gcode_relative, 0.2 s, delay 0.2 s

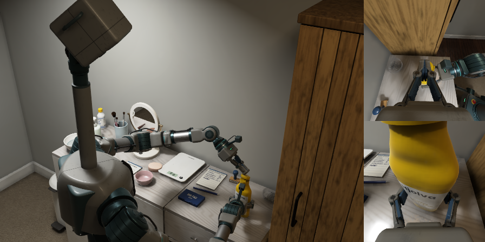R 670 52 66, 70 58 -42, 64 -77 0, 72. L 665 53 236, 38 -72 -58, -88 -47 -1, 0. Base. Camera -222 -1071 1272, 40 77 -49, 89 -46 0

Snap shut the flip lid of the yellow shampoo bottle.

T1 G91 G1 X0.0 Y0.0 Z0.0 A0.0 B0.0 C0.0 S67.0
T2 G91 G1 X-0.1 Y-0.1 Z-7.2 A0.0 B0.0 C0.0 S1.4
